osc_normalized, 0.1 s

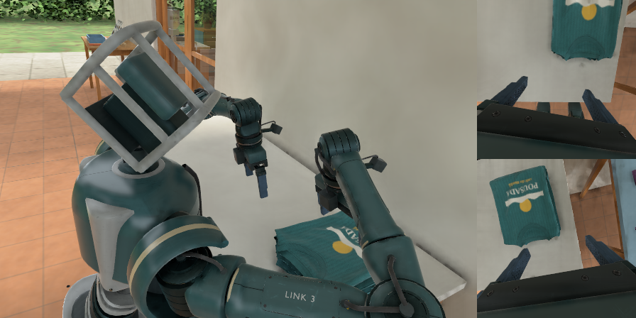R 420 -203 316, 31 0 -95, 0 -100 0, 108. L 351 57 296, 21 -4 -98, -20 -98 0, 108. Base. Camera -84 -600 757, 44 78 -45, 88 -47 6

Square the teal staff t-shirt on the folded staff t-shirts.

done
